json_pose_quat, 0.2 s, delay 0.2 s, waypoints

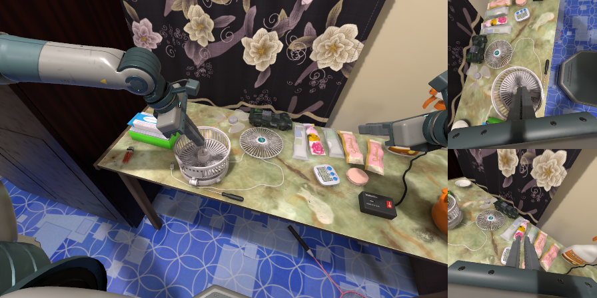R 631 -218 239, 66 31 -68, 50 -86 10, 10. L 516 220 172, 26 -30 -92, -93 -32 -16, 1. Base. Head 17 48. Camera 130 24 615, 63 20 -75, 30 -95 0
{"right": {"position": [0.631, -0.218, 0.239], "rotation": [0.058, -0.880, -0.258, -0.394], "gripper": 0.010}, "left": {"position": [0.516, 0.220, 0.172], "rotation": [0.044, 0.789, -0.581, 0.194], "gripper": 0.001}, "base": [0.000, 0.000, 0.000], "head": [0.303, 0.840]}

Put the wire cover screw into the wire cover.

{"right": {"position": [0.581, -0.120, 0.200], "rotation": [0.084, -0.740, -0.534, -0.401]}, "left": {"position": [0.542, 0.109, 0.173], "rotation": [0.074, 0.689, -0.655, 0.303], "gripper": 0.005}, "head": [0.299, 0.839]}
